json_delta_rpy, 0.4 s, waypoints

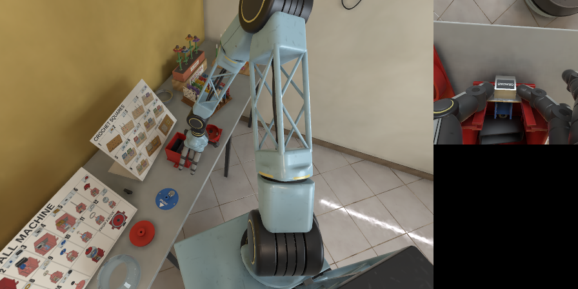R 599 42 56, 8 10 -99, -69 72 1, 34, tips 0 -30 176, 30 94 176, 0 27 178, -30 100 175. Base. Camera 9 175 919, 56 -23 -80, -38 -93 0

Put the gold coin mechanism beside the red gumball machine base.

{"arm": {"position": {"x": 0.6, "y": -0.9, "z": 65.6}, "rotation": {"roll": 0.0, "pitch": 0.1, "yaw": 0.0}, "grip": 0.31, "thumb": {"thumb_x": 0.0, "thumb_y": -6.1, "thumb_z": -0.3}, "index": {"index_x": 0.0, "index_y": 22.2, "index_z": -11.8}, "middle": {"middle_x": 0.0, "middle_y": 6.8, "middle_z": -0.3}, "ring": {"ring_x": 0.0, "ring_y": 17.7, "ring_z": -12.0}}}
